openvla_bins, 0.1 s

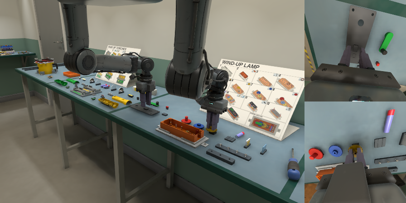R 253 103 928, -1 94 34, 71 24 -66, 13. L -34 11 1156, -1 94 34, 70 -24 67, 28. Base. Camera 1245, 0 -94 -34

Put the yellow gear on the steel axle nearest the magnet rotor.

121 118 123 128 128 128 0 128 128 128 128 128 128 76 128 128 128
